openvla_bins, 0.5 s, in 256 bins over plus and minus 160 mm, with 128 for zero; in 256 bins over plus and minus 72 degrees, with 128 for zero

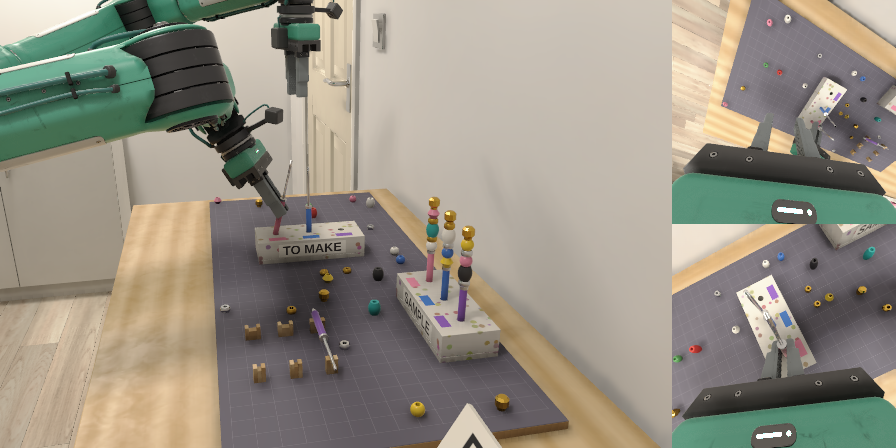R -100 -28 1068, 53 81 25, -9 35 -93, 9. L -74 -258 1156, 0 94 34, 48 30 -83, 32. Base. Camera 450, 0 -94 -35

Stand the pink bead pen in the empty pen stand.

127 130 128 127 130 122 1 128 128 128 128 128 128 74 128 128 128
